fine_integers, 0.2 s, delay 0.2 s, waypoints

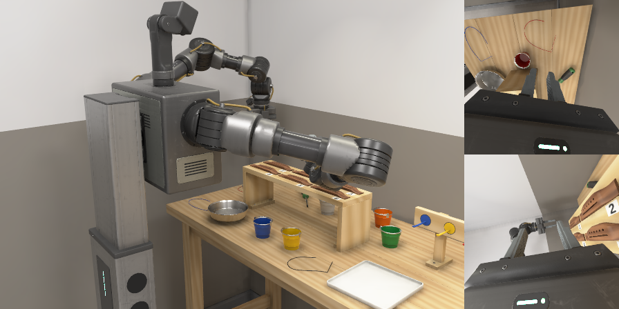R 533 -117 293, 60 80 0, 0 0 -100, 60. L 623 279 244, 0 0 -100, 96 -28 0, 22. Base. Camera -607 -1329 726, 54 80 -27, 83 -56 -2
53280,-11675,29311,-15116,5094,-5075,5970,62329,27911,24373,25117,18851,9,2225,0,0,0

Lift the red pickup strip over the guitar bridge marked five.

53159,-11684,29365,-15119,5179,-4946,5969,62180,27855,24536,24994,18981,51,2225,1557,-1,-29
